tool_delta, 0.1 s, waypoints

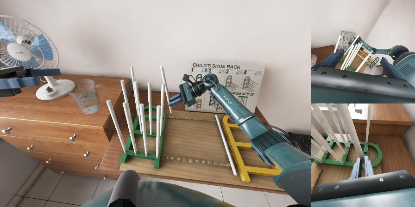R 75 421 470, -79 61 4, -9 -19 98, 10. L -301 173 301, 97 7 24, 25 -29 -92, 110. Base. Camera 582, 0 67 74, 100 0 0

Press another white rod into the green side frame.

R513508524495508512490 L500500500 B499500500
